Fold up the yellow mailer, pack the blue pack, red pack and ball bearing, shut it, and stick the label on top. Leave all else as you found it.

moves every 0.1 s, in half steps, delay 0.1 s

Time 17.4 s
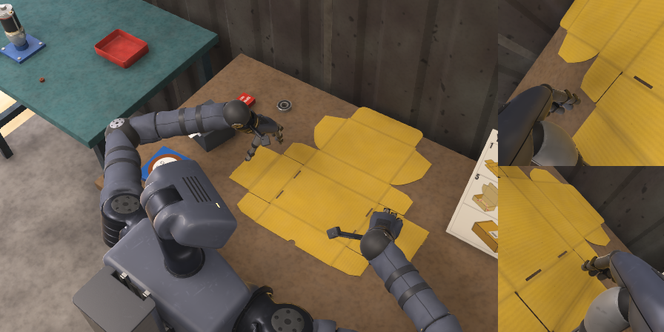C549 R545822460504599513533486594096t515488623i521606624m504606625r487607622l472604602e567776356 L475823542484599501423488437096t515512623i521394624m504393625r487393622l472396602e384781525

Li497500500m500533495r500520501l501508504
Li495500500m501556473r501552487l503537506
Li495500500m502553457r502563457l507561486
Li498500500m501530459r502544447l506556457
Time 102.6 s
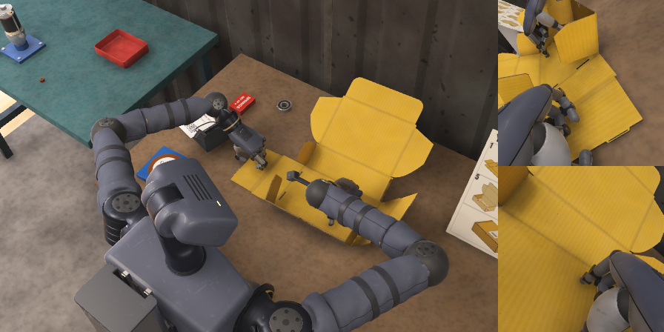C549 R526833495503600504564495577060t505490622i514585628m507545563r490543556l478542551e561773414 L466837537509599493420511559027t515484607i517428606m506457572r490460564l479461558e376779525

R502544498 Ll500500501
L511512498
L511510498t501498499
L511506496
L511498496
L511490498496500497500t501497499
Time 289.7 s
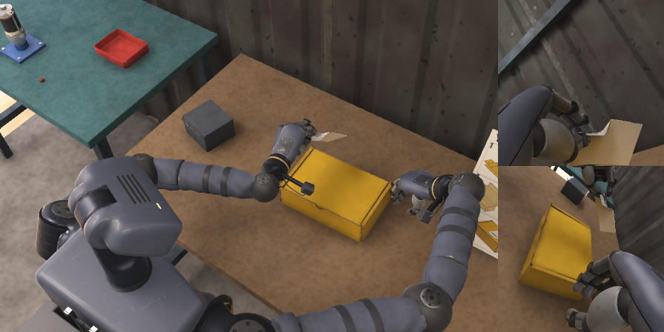C549 R561799468491599511437486576024t515528624i521566626m504567626r487567622l472569609e550749376 L511786518545557568479582446000t515456623i523449624m507449624r490457556l478458551e403778488

L576500462500506500500t508468481i496516492m497517489e568494471
L534500481t507467479m497517488
Lt507470482i494513493m498515490
Lt506477488i495510495m499511493
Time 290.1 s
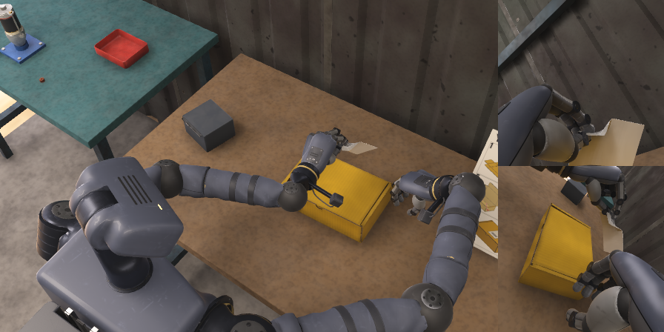C549 R561799468491599511437486576024t515528624i521566626m504567626r487567622l472569609e550749376 L527786510548557567476582447000t516455622i525450624m506449623r490457556l478458551e417777482

Lt505479489i495509495m499510494
Lm500508496
L500502498t505484493i497509496m502505498
L498516498t502495498i500504499m500502499
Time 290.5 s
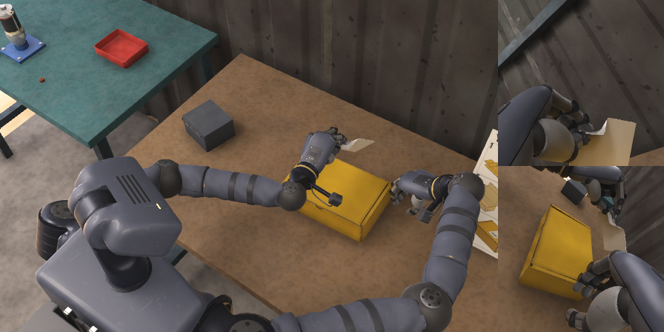C549 R561799468491599511437486576024t515528624i521566626m504567626r487567622l472569609e550749376 L526786510548557566476582447000t515455622i524448624m505450623r490457556l478458551e417777482

L493530495t500501500i501500500m499500500
L490536486t500502500i501499500m498498500
L489532480t500503500i500498500m499497500
L490528474500502498500t500504500i500497500m499495500
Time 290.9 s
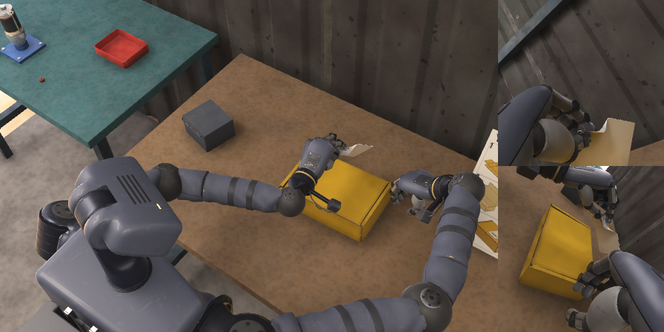C549 R561799468491599511437486576024t515528624i521566626m504567626r487567622l472569609e550749376 L525791509548557566476582447000t515457622i525447625m504449624r490457556l478458551e416780481

L489526472t500512501i500490500m500490501r500502504l500502504
L486526473t500515501i499491500m501490501l500501503
R495500507 L486526475t500515502r500502507l501502506e495512493
R467508539496504497500 L488528476t500511501i499497501m502496501e497510493
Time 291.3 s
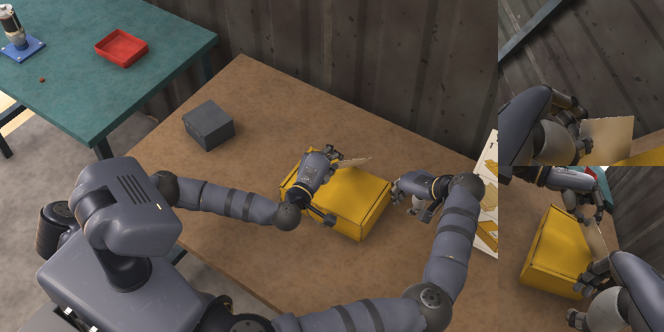C549 R561799468491599511437486576024t515528624i521566626m504567626r487567622l472569609e550749376 L522797503549557566477582447012t515467623i525439625m503440624r490459559l478460553e414784479

R437516572495508495500 L490530476m502498501r500500504l500500503
R422518588495510495500e477496561 L489532480r500500502l500500502
R421516590496512497500e472492566 L489532482t499500500r500500502l500500502
R424516588496512497500 L491532480t499499501r500500502l501501502
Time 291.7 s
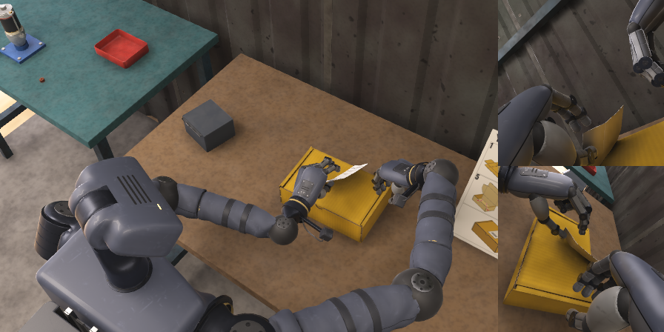C549 R550802482494599508440490580024t515528624i521566626m504567626r487567622l472569609e547749386 L520804498549557566477582448026t515477624i524436626m506436625r490459564l478460557e413787477

R429516579497510495500 L495530481t499497501
R457510549499506496500 L498520489t500496501
R487502516 Lt500496500
L500500498t500496500
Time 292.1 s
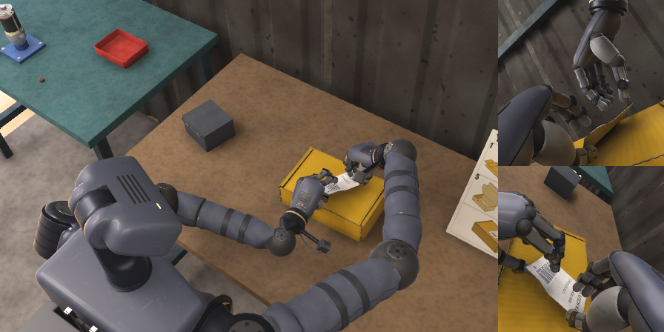C549 R536805498496600505446494584024t515528624i521566626m504567626r487567622l472569609e539748400 L518810495549556566477582447024t515475625i524436626m506436625r490459566l479461559e413790474

Lt500497499
hold
R498500502
R498500502 L498500502
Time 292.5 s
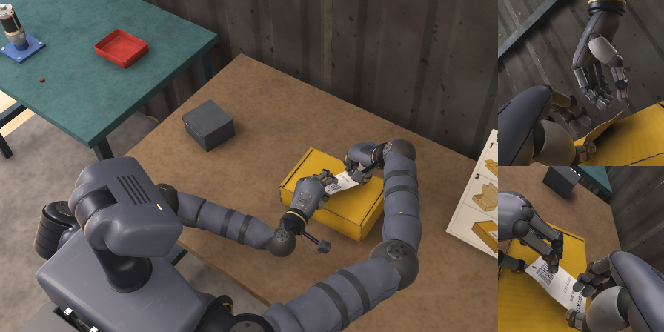C549 R536805498497600506446493584024t515528624i521566626m504567626r487567622l472569609e539748400 L519810494549557566477582448020t515471625i524436626m506436625r490459566l479461559e413790474

R498500502 L498500502
hold
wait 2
Li500506500m500505500
hold
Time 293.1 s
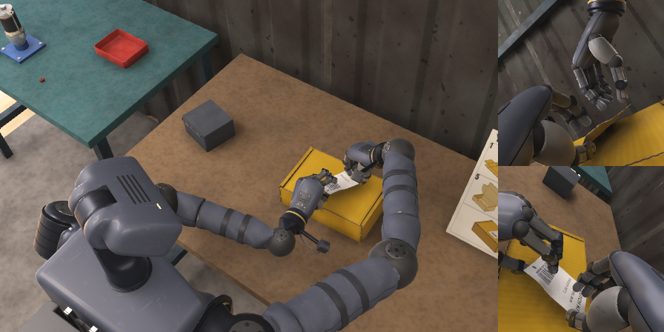C549 R536805498497600506446493584024t515528624i521566626m504567626r487567622l472569609e539749400 L518810495549557566477582447020t515471624i524436626m506436625r490459566l479461559e412790474

Li500506500m500505500
Li500506500m500505500
Li500506500m500505500
Li500507500m500505500
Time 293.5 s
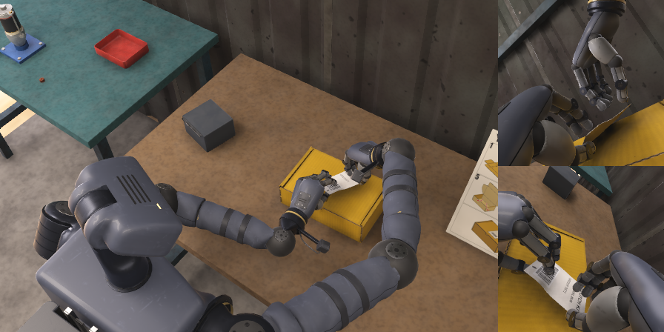C549 R536805498497600506446493584024t515528624i521566626m504567626r487567622l472569609e539749400 L518810495549557566477582447013t515471624i524442626m506442625r490459566l479461559e412790474

Lm500505500
Lt500496499i499503498m500501499
Lt502483495i497508496m500506496r500500499l500499499
Lt504469488i496513493m499512492r500500497l500500497
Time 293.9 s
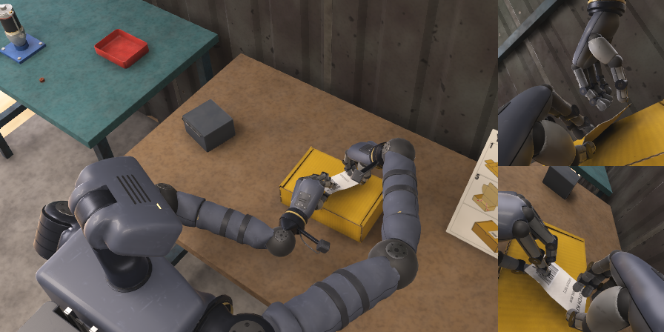C549 R536805498497600506446493584024t515528624i521566626m504567626r487567622l472569609e539749400 L518810495549557566477582447006t515470624i524449626m506447625r490459566l479461559e412790474

Lt504471487i497512494m499512493l501500497
Lt502482493i498510496m500508496r500500497l501499497
Lt503480491i497513494m501508496r500500497l501499498
Lm501508496l500500498
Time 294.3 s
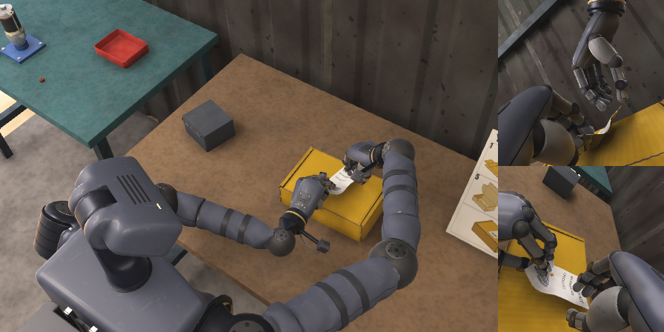C549 R536805498497600506446493584024t515528624i521566626m504567626r487567622l472569609e539749400 L518810495549556566477582448000t515459622i524452624m504452622r490459563l479461556e412790474

Lt504477490i495516493m499511495r500500497l500500498
Lt505474488i498519491m499511495l500500498
L500502502500496502500t506471485i497521489m499512493r500499497l500499498
L500502500500490502500t505467481i493521488m498514491l500499498
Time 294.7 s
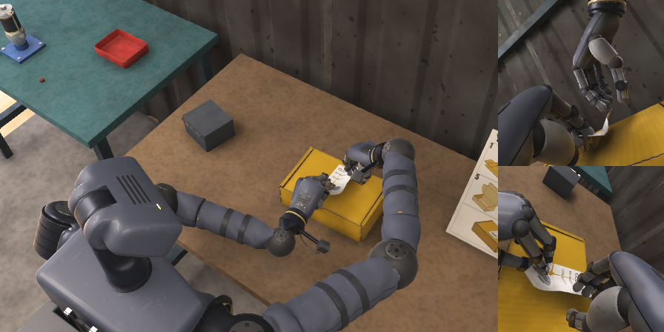C549 R536805498497600506446493584024t515528624i521566626m504567626r487567622l472569609e539749400 L518810494549556566477582448000t515460622i523453625m506453623r490459559l479460554e412790474

L501502496500482500500r500499498
L501502494500476500500r500499498l500499499
L501502492500470500500i493520489l500499499
L501502492500466500500
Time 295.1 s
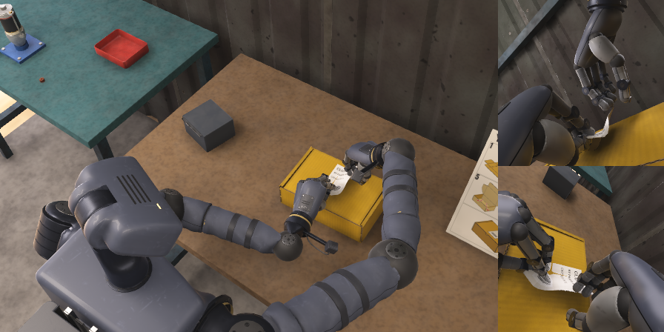C549 R536805498497600506446493584024t515528624i521566626m504567626r487567622l472569609e539749400 L518810494541556572483582445000t515460622i523453624m506453623r490458557l478459552e417791470

L501502492500466502500e557494455
L503502494500466502500
L503502496500470500500
L500502498498478500500
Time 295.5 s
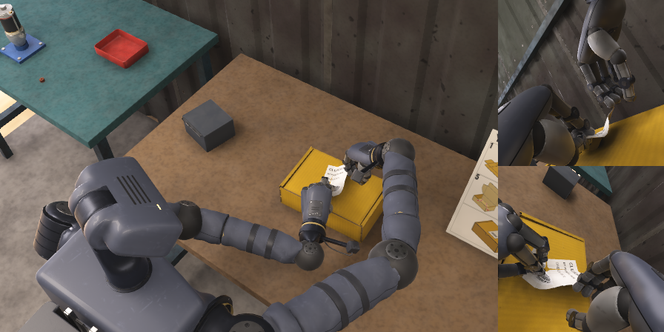C549 R536805498497600506446493584024t515528624i521566626m504567626r487567622l472569609e539749400 L518810493522556580497582443000t515460622i523453625m506453623r490458556l478458551e429791459

L498500498498486502500
hold
L500502502500498500500
L500502502
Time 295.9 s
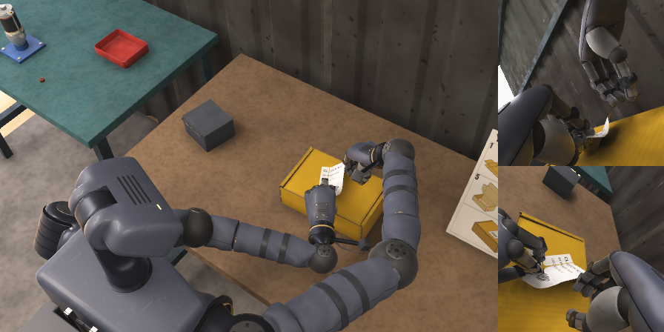C549 R536805498497600506446493584024t515528624i521566626m504567626r487567622l472569609e539749400 L518810492512557582503582443000t515460622i523453625m506453623r490458556l478458551e435789454

Lt506467482i493521488m498513492r499499500
R498502502 Lt503482493i496511495m499507496r500499500
R493502505 Lt500500499i500501500m500501500r500501500
R491504507 Lt500502500i501499500m500499500r500501500
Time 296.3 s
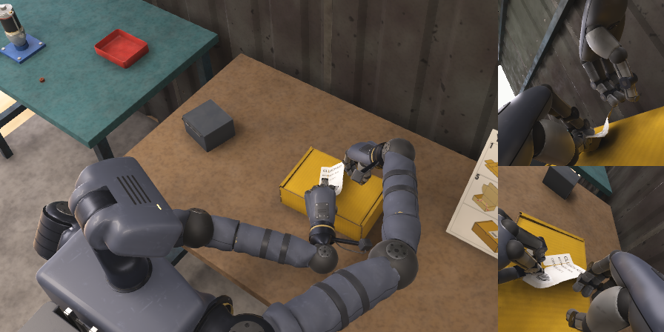C549 R536805498497600506446493584024t515528624i521566626m504567626r487567622l472569609e539749400 L518810492512556582504582443000t515460622i523453625m506453623r490457556l478458551e435789454

R490504508 Lt500503500i502496501m500497500
R491504507 Lt500502500i501494501m500496500
R491502507 Lt501507500i501485500m500488500r500500502l500501501
R493502503 Lt501512501i501480500m500486501r500502503l500500503
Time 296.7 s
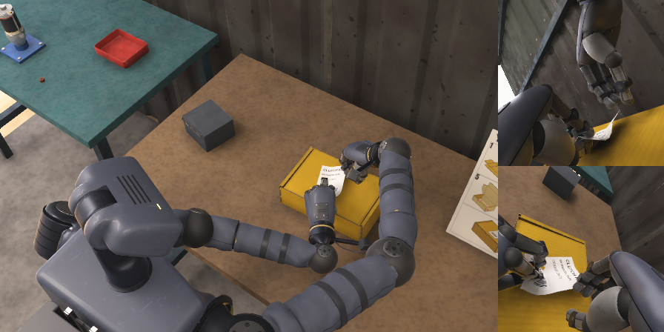C549 R534806500497600506446493584024t515528624i521566626m504567626r487567622l472569609e538749401 L518810492512557582504582443000t514464623i523453625m506450623r490458556l478458551e435789454

R496500501 Lt501513501i500485499r500501506l500501503
Lt500511501i500492500m500494501r500501504l501502506
Lt501507501i500499501m500498501
Lr500500502l500500503
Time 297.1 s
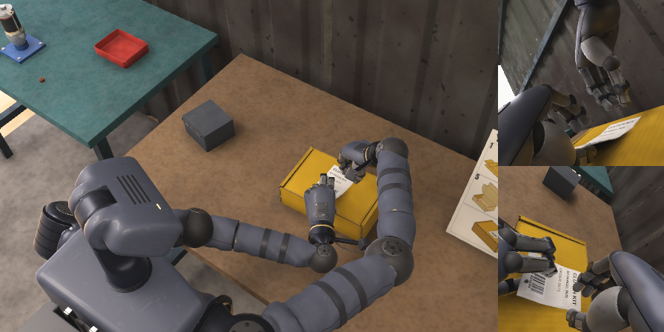C549 R533806500497600506446493584024t515528624i521566626m504567626r487567622l472569609e538749402 L518810493512557582504582443026t514476624i523435625m506436624r490460561l478460555e435789454

Lr500500502l500500502
R500500498 Lt502500501r500500502
R503500496 Lt502499501r500500502
Lr500500502l501500501
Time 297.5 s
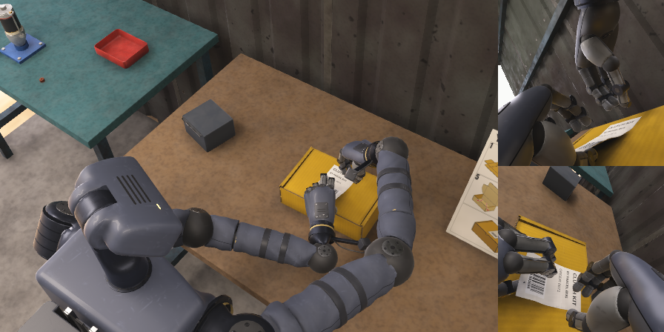C549 R533806500497600506446493584024t515528624i521566626m504567626r487567622l472569609e538749402 L518810493512556582504582443028t514479624i524435626m507435625r490460564l478461559e435789454

Lt502498500r500500502
Lt502498500
Lt500495500
Lt499494500
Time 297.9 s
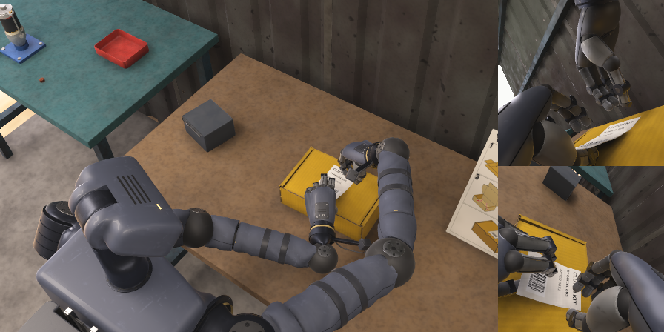C549 R533806500497600506446493584024t515528624i521566626m504567626r487567622l472569609e538749401 L518810492512556582504582443027t516477625i524435626m507435625r490460566l479461560e435789454

hold
hold
hold
R498502502
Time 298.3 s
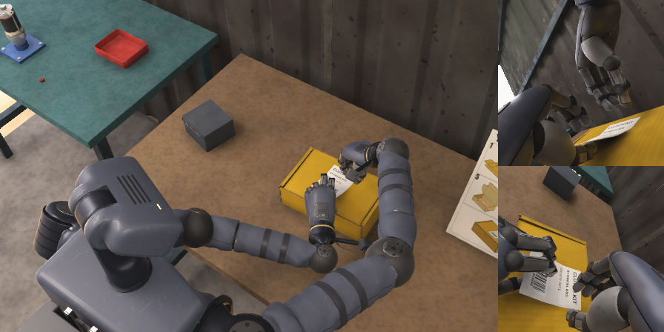C549 R533806500497600506446493584024t515528624i521566626m504567626r487567622l472569609e538749401 L518810492512556582504582443021t515472625i524435626m507435625r490460566l479461560e435789454

R484514509
R473528516
R477532514
R491530507
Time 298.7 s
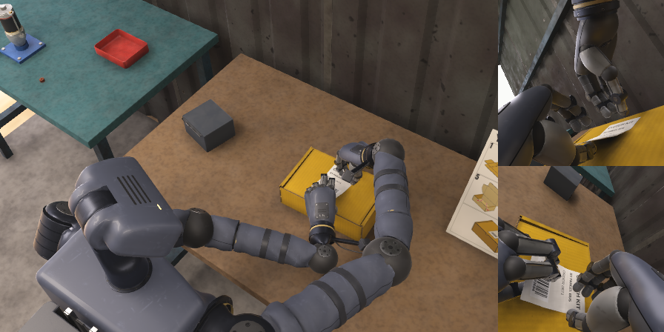C549 R530809502496600506446493584024t515528624i521566626m504567626r487567622l472569609e536751403 L518810492512556582504582443021t515471625i524435626m507435625r490460566l479461560e435789454

R498526502e493508505
R500522500
R500512500
hold
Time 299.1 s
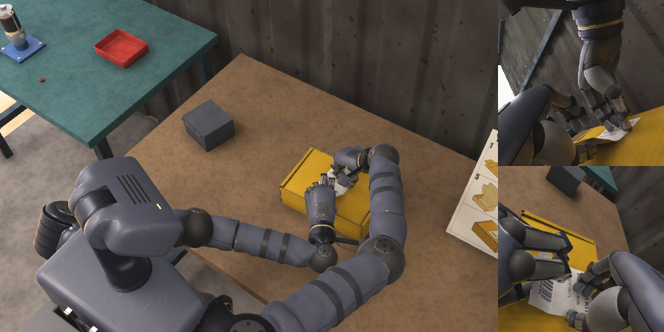C549 R529814503497600506446493584024t515528624i521566626m504567626r487567622l472569609e534753405 L518810492512556582504582443021t515471625i524435626m507435625r490460566l479461560e435789454

R500512500500500502500t500499500
hold
hold
L499500496
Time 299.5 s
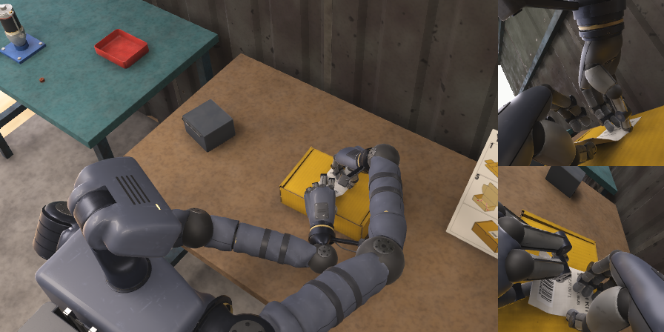C549 R529814503496600506446493584024t515528624i521566626m504567626r487567622l472569609e534753405 L518810492512556582504582443021t515471625i524435626m507435625r490460566l479461560e435789454

Rt500499501 L497500491
L496502485
L495502481
L494500479500504500500
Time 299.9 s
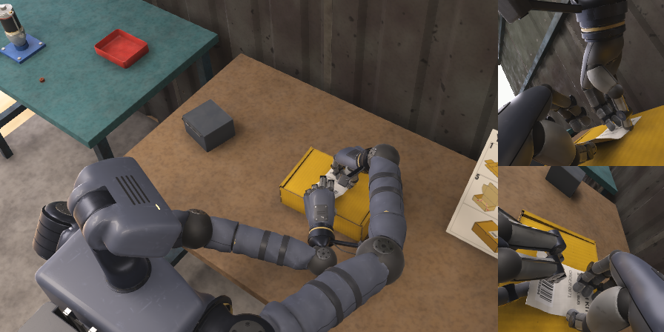C549 R529814503496600506446493584024t515528624i521566626m504567626r487567622l472569609e534753405 L517810490512556582504582443021t515471625i524435626m507435625r490460566l479461560e434790453

L492498478500508500500
Rt500498501 L490496476500510500500
L488490476500514500500
L484470489498528502500
